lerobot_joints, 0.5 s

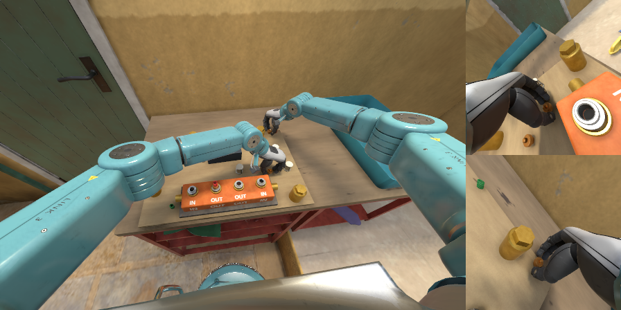R joints 83 32 -92 54 78 -37 12, 690 -258 33, 0 0 -100, 96 26 0, 27, tips 15 25 124, 24 66 125, 6 67 125. L joints 79 -11 -93 57 84 -45 -18, 467 -197 33, 0 0 -100, -13 99 0, 28, tips 15 -25 124, 24 -68 125, 6 -68 125. Torso joints 267. Base. Head -8 51. Camera 159 -10 536, 62 -8 -78, -13 -99 0
{"right_j1.pos": 83.3, "right_j2.pos": 32.3, "right_j3.pos": -92.4, "right_j4.pos": 54.1, "right_j5.pos": 77.9, "right_j6.pos": -36.9, "right_j7.pos": 11.9, "right_grip.pos": 28, "right_thumb_x.pos": 15.3, "right_thumb_y.pos": 25.1, "right_thumb_z.pos": 123.9, "right_index_x.pos": 23.7, "right_index_y.pos": 66.4, "right_index_z.pos": 125.4, "right_middle_x.pos": 6.5, "right_middle_y.pos": 67.0, "right_middle_z.pos": 125.3, "left_j1.pos": 78.8, "left_j2.pos": -10.9, "left_j3.pos": -92.7, "left_j4.pos": 56.9, "left_j5.pos": 83.5, "left_j6.pos": -44.6, "left_j7.pos": -18.2, "left_grip.pos": 29, "left_thumb_x.pos": 15.1, "left_thumb_y.pos": -25.1, "left_thumb_z.pos": 124.2, "left_index_x.pos": 23.8, "left_index_y.pos": -67.6, "left_index_z.pos": 125.4, "left_middle_x.pos": 6.1, "left_middle_y.pos": -68.3, "left_middle_z.pos": 125.0, "t1.pos": 267.4, "forward.pos": 0.0, "left.pos": 0.0, "turn_left.pos": 0.0, "pan.pos": -7.6, "tilt.pos": 51.2}

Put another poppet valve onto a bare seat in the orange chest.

{"right_j1.pos": 83.3, "right_j2.pos": 32.3, "right_j3.pos": -92.4, "right_j4.pos": 54.2, "right_j5.pos": 77.8, "right_j6.pos": -36.9, "right_j7.pos": 12.0, "right_grip.pos": 13, "right_thumb_x.pos": 15.4, "right_thumb_y.pos": 30.9, "right_thumb_z.pos": 123.9, "right_index_x.pos": 23.7, "right_index_y.pos": 57.6, "right_index_z.pos": 125.1, "right_middle_x.pos": 6.5, "right_middle_y.pos": 56.7, "right_middle_z.pos": 125.3, "left_j1.pos": 78.8, "left_j2.pos": -10.9, "left_j3.pos": -92.7, "left_j4.pos": 57.0, "left_j5.pos": 83.5, "left_j6.pos": -44.6, "left_j7.pos": -18.1, "left_grip.pos": 13, "left_thumb_x.pos": 15.2, "left_thumb_y.pos": -32.9, "left_thumb_z.pos": 124.2, "left_index_x.pos": 23.8, "left_index_y.pos": -57.8, "left_index_z.pos": 125.5, "left_middle_x.pos": 6.1, "left_middle_y.pos": -60.3, "left_middle_z.pos": 125.0, "t1.pos": 267.4, "forward.pos": 0.1, "left.pos": 0.0, "turn_left.pos": 0.0, "pan.pos": -7.5, "tilt.pos": 51.1}
